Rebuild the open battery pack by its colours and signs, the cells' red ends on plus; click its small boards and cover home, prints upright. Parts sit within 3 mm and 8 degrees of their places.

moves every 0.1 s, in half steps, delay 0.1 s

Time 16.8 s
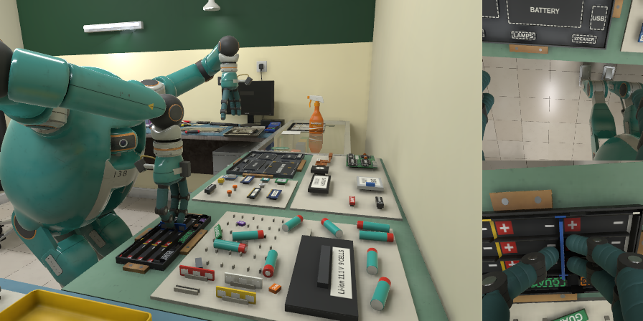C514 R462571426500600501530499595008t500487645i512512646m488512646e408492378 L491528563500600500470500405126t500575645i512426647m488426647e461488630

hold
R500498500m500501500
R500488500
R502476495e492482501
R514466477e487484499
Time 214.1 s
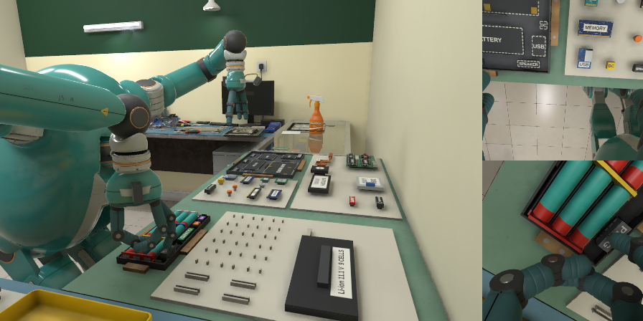C514 R455569390501600500591499541000t500514626i512550646m488496629e402493340 L497528529500600500471500404126t500575645i512426647m488426647e467488596

R498518501
R497520499i500503502
R497524499i500504503
R500500500499500503500
R499500498498500505500i500503504
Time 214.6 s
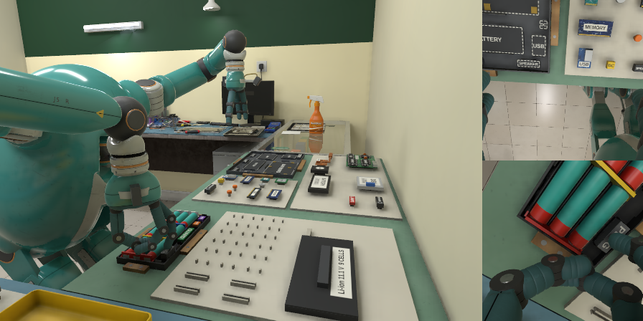C514 R455570390504600501591496541000t500514626i512550646m488496629e400493340 L497528529500600500471500404126t500575645i512426647m488426647e467488596

Ri500503502
Ri500499499
Ri500498497
Ri500499496
R498498501498500505500i500498496
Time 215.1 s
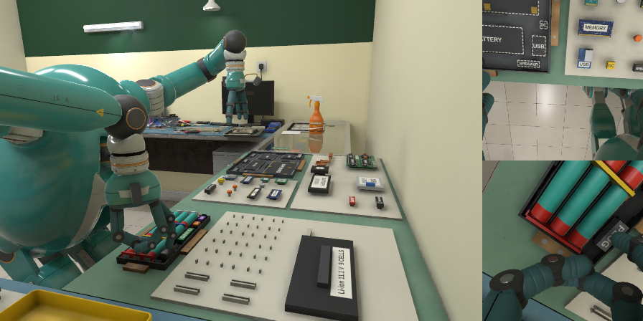C514 R455570390502600501591497541000t500514626i512553647m488496629e401493340 L497528529500600500471500404126t500575645i512426647m488426647e467488596

R497474499i500495497
R500454500i500497500
R500460500i500500502
R500478500i500502503
hold
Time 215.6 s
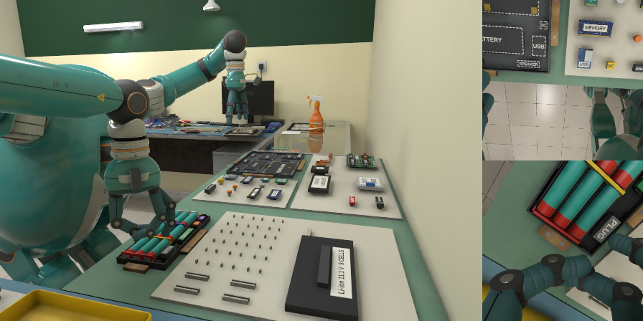C514 R455562390500600500591500541000t500514626i512550645m488496629e400491341 L497528529500600500471500404126t500575645i512426647m488426647e467488596

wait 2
Rt500506496m500486487
Rt500493508i500504501m500497499
Rt500466522i500512501m500526517
Rt500433525i500519501m500556521
Rt500422519i500519500m500575514
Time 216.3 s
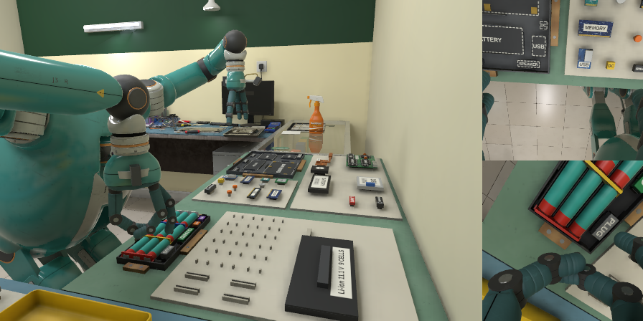C514 R455562390500600500591500541025t500493644i512562648m488510643e400491341 L497528529500600500471500404126t500575645i512426647m488426647e467488596

Rt500431503i500512499m500561504
Rt500462492i500505499m500536494
Rt500484494m500514496
hold
R507500501500502500500t500504499i500495500m500496500
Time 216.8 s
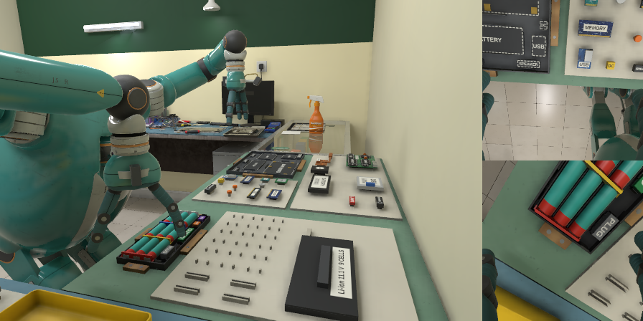C514 R455562390500600500591500541126t500424646i512574647m488574646e400491341 L497528529500600500471500404126t500575645i512426647m488426647e467488596

R533500501500508500500t500512499i500488500m500488500
R563502499500516500500t500512499m500488500
R593502498498524501500t500508498i500490499m500490499
R616500500498528501500t500507499i500490499m500489499e594512524
R625498502500528500500t500506500i500489500m500489500e595508533
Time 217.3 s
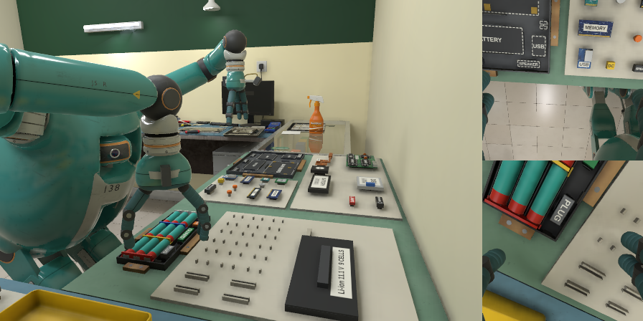C514 R474562389499600500597501525103t500438645i512558647m488559647e417494344 L497528529500600500471500404126t500575645i512426647m488426647e467488596

R627496501500530500500t500507500i500488500m500488500e591510539
R628496498499532498500t500507500i500487498m500487498e590512546
R628498498499530498500t500508500i500488494m500488494e587514554
R629500500499530498500t500508500i500487489m500487489e590516565
R624506500499530498500t500508500i500487486m500487486e587518573
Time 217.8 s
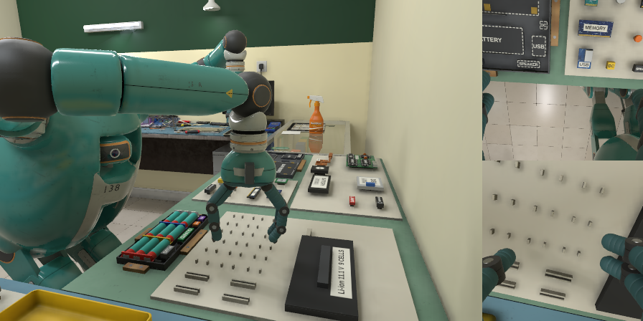C514 R510562389498600501600502496073t500449646i512539641m488539641e443498358 L497528529500600500471500404126t500575645i512426647m488426647e467488596

R611510499499526498500t500509496i500489489m500489489
R598514499499524498500t500509492i500490494m500490494
R582514499498520496500t500510489i500491498m500491498
R564518501497516499500t500512487i500495500m500495500
R539514500497510499500t500511491i500495500m500495500
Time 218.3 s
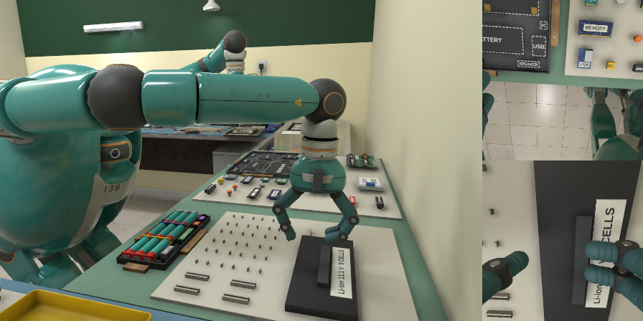C514 R534565388498600501597502475043t500464635i512524631m488524631e461505380 L497528529500600500471500404126t500575645i512426647m488426647e467488596

R517506499t500509495i500496500m500496500
Rt500506498
Rt500505500
Rt500504500i500500499m500500499
R498506486t500508497i500496498m500496498
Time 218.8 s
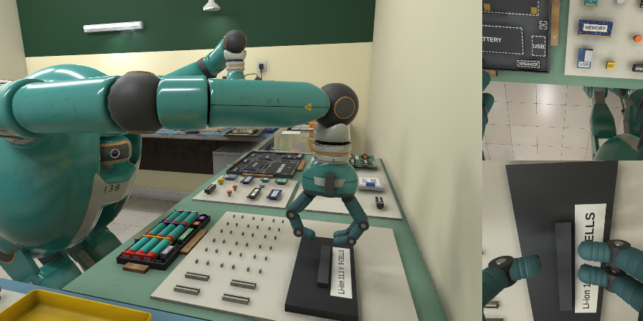C514 R536566388499600500596501473028t500475630i512520631m488520630e463505382 L497528529500600500471500404126t500575645i512426647m488426647e467488596

R491516460501502497500t500501499i500499500m500499500
R488524453t500507497i500494498m500494498
R493528468501502497500t500500501i500501501m500502501
R497526488i500502501m500502501
R498518496499500498500
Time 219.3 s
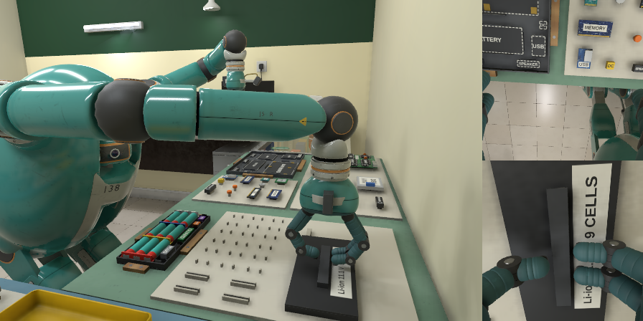C514 R535572380501600501596499472021t500480628i512518630m488518630e460509376 L497528529500600500471500404126t500575645i512426647m488426647e467488596

R500510500t500499501
R500504500
hold
hold
Rt500505500i500496500m500496500
Rt500506500i500495500m500495500
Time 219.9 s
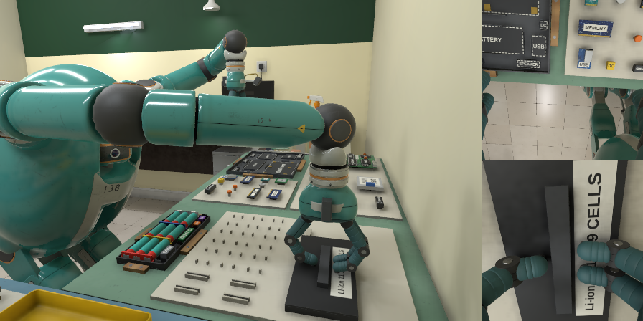C514 R535573380502600500596498472023t500480629i512520631m488519631e459509376 L497528529500600500471500404126t500575645i512426647m488426647e467488596

Ri500495500
Rt500503500i500495500m500495500
Rt500497500i500495500m500495500
Rt500498500i500499500m500499500
Rt500503497i500497498m500498498
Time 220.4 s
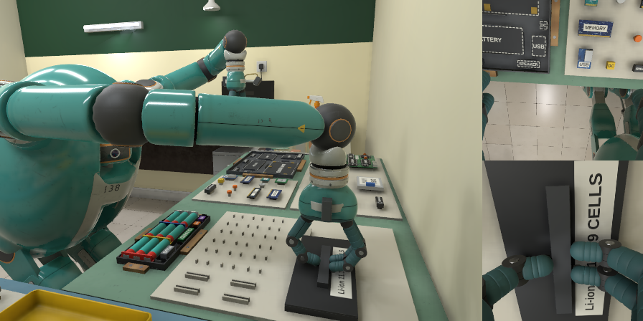C514 R535573380502600500596498472014t500482630i512513631m488513631e459509376 L497528529500600500471500404126t500575645i512426647m488426647e467488596

Rt500510494i500495496m500495496
Rt500513493i500491495m500491495
R500496500t500510495
R500488500t500511495i500490496m500490496
R502480499
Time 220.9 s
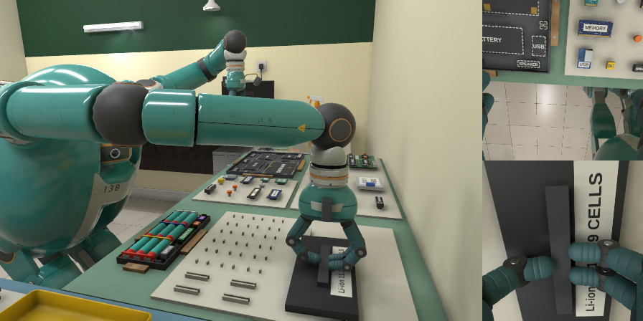C514 R534572380502600500596499472011t500485629i512513630m488512630e459509376 L497528529500600500471500404126t500575645i512426647m488426647e467488596

R502474499t500512494
R500472500t500512493i500490495m500490495e501478502
R500476500
R500486500
hold
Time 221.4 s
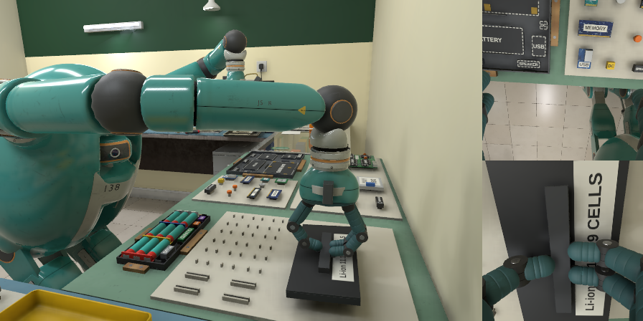C514 R535566380502600500596498472010t500485629i512512630m488512630e459505376 L497528529500600500471500404126t500575645i512426647m488426647e467488596

hold
R482498508500480500500
R462498519501456502500
R444500527501432502500
R434498533501418502500
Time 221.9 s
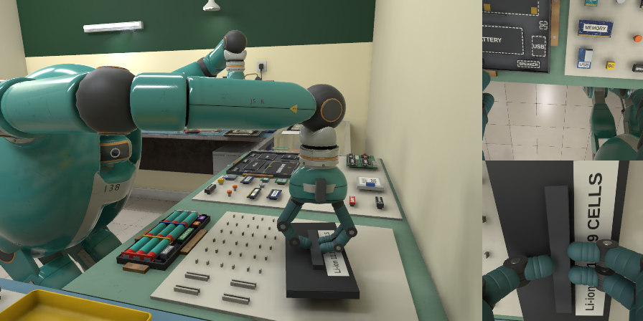C514 R527566384501600501600499503010t500485629i512512630m488512630e454504369 L497528529500600500471500404126t500575645i512426647m488426647e467488596

R428496534499412503500e458484453
R425496537499408503500e463484461
R423494538501406502500e465488465
R425494537502408504500e467490471
R425494537501408502500e469492474
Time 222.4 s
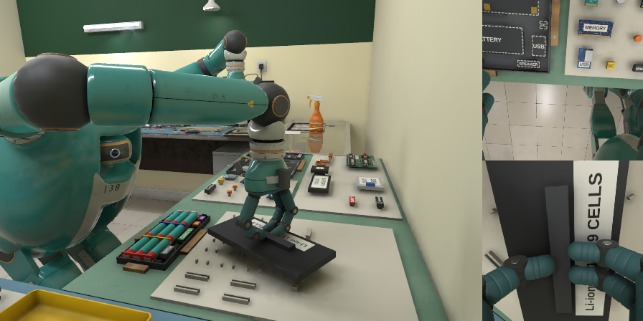C514 R507565394500600499563501578010t500485629i512512630m488512630e443500358 L497528529500600500471500404126t500575645i512426647m488426647e467488596

R425496537499406503500e470494476
R425496537499406503500e474494481
R425498537499408503500e475492483
R425496537500408500500
R425500537501408502500
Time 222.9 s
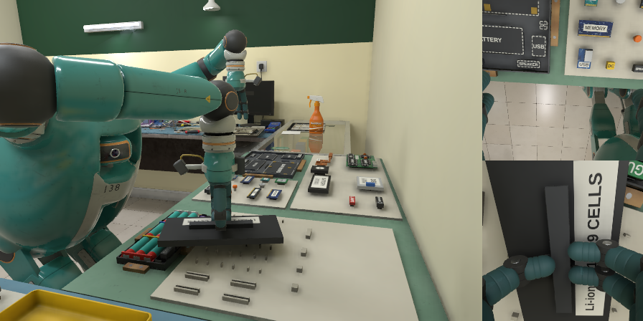C514 R486564405501600498479503598010t500485629i512512630m488512630e435498352 L497528529500600500471500404126t500575645i512426647m488426647e467488596

R425502537499408503500
R425504537500408500500e485496491
R427510537500410500500e488498492
R432514534500416500500e493500494
R448512527500434500500e500506500
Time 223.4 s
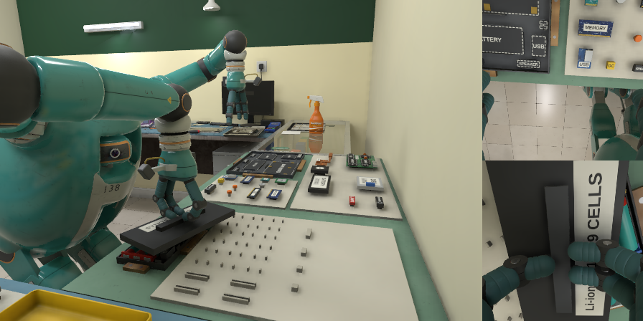C514 R466567415504600498412504548010t500485629i512512630m488512630e431498350 L497528529500600500471500404126t500575645i512426647m488426647e467488596

R468510516501456502500e499504498
R484506507501478502500e500504500
hold
R500502500
hold
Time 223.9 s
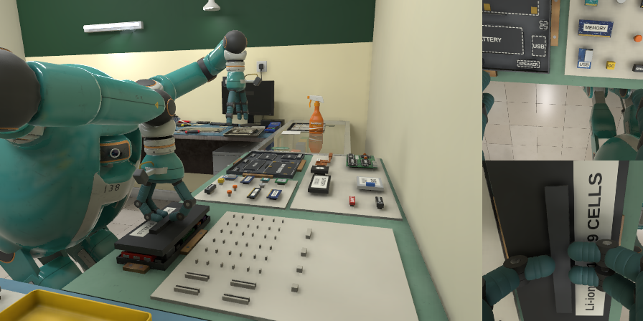C514 R461568417504600499404504529010t500485629i512512630m488512630e431499350 L497528529500600500471500404126t500575645i512426647m488426647e467488596

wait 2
R500502500
R501506497
R501510497499498498500
R500512500
R498510501
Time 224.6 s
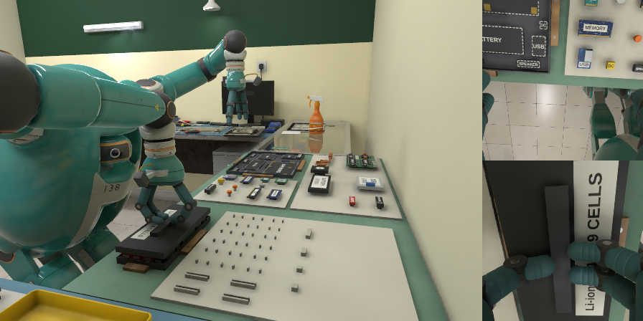C514 R462570417504600499404504528010t500485629i512512630m488512630e432500350 L497528529500600500471500404126t500575645i512426647m488426647e467488596

R500508500
hold
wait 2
R500502500
R500506500
R500510500
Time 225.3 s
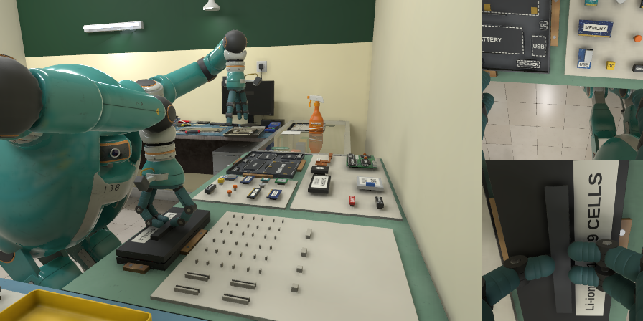C514 R462571417504600499404505528010t500485629i512512630m488512630e432501350 L497528529500600500471500404126t500575645i512426647m488426647e467488596

R500514500
R500518500
R500522500500500500500
R500524500
R500528500
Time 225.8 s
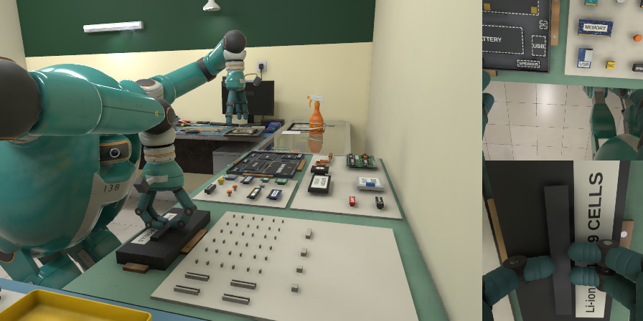C514 R462572417505600499404506528011t500485628i512513629m488512629e432502349 L497528529500600500471500404126t500575645i512426647m488426647e467488596

R502500499500500500500
hold
hold
hold
hold
